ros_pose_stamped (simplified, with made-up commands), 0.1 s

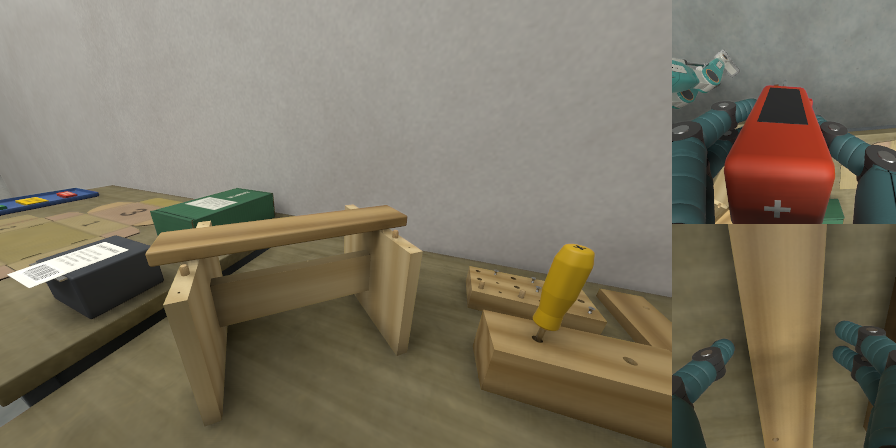R 385 -598 786, 2 6 -100, 44 90 6, 84, tips 0 -51 145, 12 50 147, -12 50 147. L 167 527 1135, -2 1 -100, 54 84 -1, 35, tips 0 25 144, 12 -27 146, -12 -27 146. Base. Head 0 22. Camera 201 0 1070, 93 0 -38, 0 -100 0
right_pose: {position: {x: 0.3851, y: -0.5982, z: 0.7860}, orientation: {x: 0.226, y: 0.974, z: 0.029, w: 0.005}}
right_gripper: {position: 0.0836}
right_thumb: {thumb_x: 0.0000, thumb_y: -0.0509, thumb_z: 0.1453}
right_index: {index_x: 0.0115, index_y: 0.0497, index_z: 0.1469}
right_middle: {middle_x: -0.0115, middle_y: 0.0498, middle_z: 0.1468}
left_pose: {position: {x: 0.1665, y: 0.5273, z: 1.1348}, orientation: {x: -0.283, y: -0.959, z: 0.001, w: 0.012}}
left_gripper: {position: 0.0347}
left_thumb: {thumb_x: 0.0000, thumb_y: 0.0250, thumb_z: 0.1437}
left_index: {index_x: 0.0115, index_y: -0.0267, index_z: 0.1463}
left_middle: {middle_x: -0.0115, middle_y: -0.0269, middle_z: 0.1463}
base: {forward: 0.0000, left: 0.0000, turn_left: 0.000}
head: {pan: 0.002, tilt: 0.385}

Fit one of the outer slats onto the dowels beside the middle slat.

right_pose: {position: {x: 0.3851, y: -0.5982, z: 0.7800}, orientation: {x: 0.226, y: 0.974, z: 0.029, w: 0.005}}
right_gripper: {position: 0.0841}
right_thumb: {thumb_x: 0.0000, thumb_y: -0.0512, thumb_z: 0.1453}
right_index: {index_x: 0.0115, index_y: 0.0501, index_z: 0.1469}
right_middle: {middle_x: -0.0115, middle_y: 0.0502, middle_z: 0.1468}
left_pose: {position: {x: 0.1664, y: 0.5271, z: 1.1358}, orientation: {x: -0.283, y: -0.959, z: 0.001, w: 0.012}}
left_gripper: {position: 0.0199}
left_thumb: {thumb_x: 0.0000, thumb_y: -0.0181, thumb_z: 0.1187}
left_index: {index_x: 0.0115, index_y: 0.0123, index_z: 0.1273}
left_middle: {middle_x: -0.0115, middle_y: 0.0131, middle_z: 0.1273}
